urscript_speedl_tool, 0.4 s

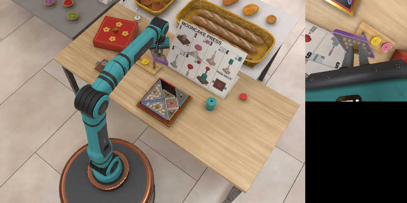R 14 1386 1098, 1 100 1, -100 1 -6, 14. Base. Camera 1536, -1 87 49, 100 2 0

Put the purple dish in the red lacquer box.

speedl(in_tool([0.213, -0.061, 0.042, -0.01, -0.01, 0.25]), a=5)
rq_move(255)
set_base([0.000, 0.000, 0.000])
